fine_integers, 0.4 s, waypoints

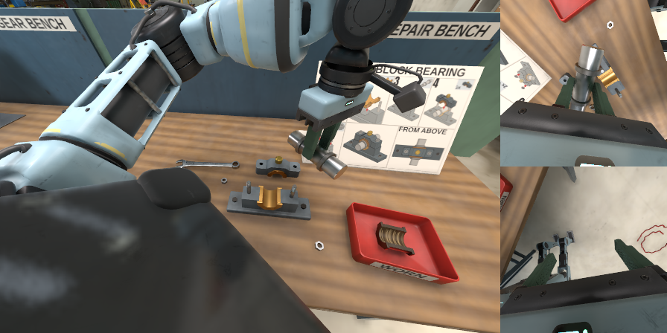R 310 -381 255, 0 0 -100, 0 -100 0, 110. L 461 153 182, 0 0 -100, -98 20 0, 34. Base. Head 46 47. Camera 185 58 404, 47 50 -73, 72 -69 0
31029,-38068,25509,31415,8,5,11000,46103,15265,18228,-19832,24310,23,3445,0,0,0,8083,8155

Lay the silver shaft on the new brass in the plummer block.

30965,-38092,25517,31409,7,13,11000,38443,18891,18125,-11214,29384,39,2447,8,-13,-4,8080,8154
